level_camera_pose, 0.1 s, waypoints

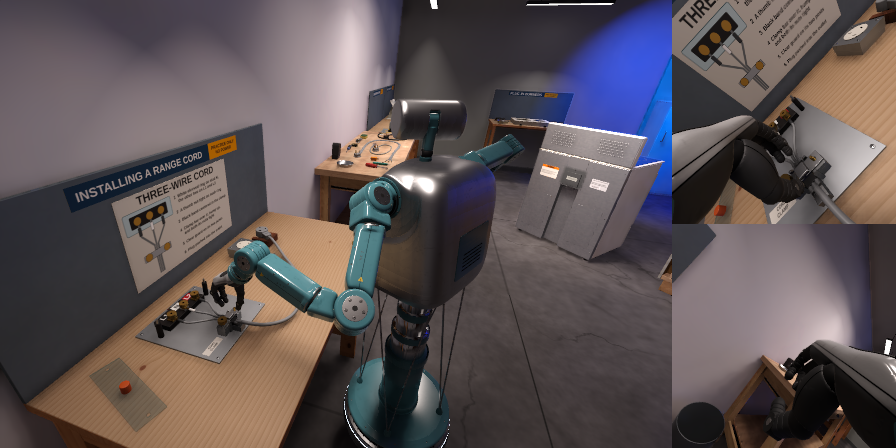R 439 591 1548, -45 76 47, -39 -64 66, 18, tips 17 23 106, 17 70 108, 6 44 75. L -282 629 725, 0 100 0, 92 0 -39, 36, tips 15 -21 124, 24 -72 126, 6 -72 125. Base. Camera 723, 2 45 90, 100 -4 0
R610648637455576547461436566018t500500500i500500500m500500500 L430657431500600500592500461036t500500500i500500500m500500500 B500500500

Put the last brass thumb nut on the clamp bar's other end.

R610648637456577547460437566019 L437656446500600501582500443037i500499500
